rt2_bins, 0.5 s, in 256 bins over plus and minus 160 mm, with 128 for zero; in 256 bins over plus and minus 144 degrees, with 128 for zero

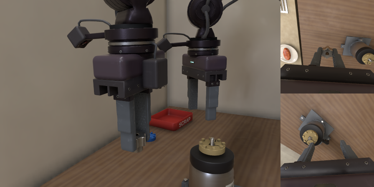R 385 -202 197, 0 0 -100, 18 -98 0, 70. L 540 -22 218, 0 0 -100, -57 -82 1, 28. Base. Camera 552 300 358, -6 -97 -23, -100 7 -3

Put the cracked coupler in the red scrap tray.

0 124 171 116 128 128 131 93 141 139 129 128 128 127 253 128 128 128
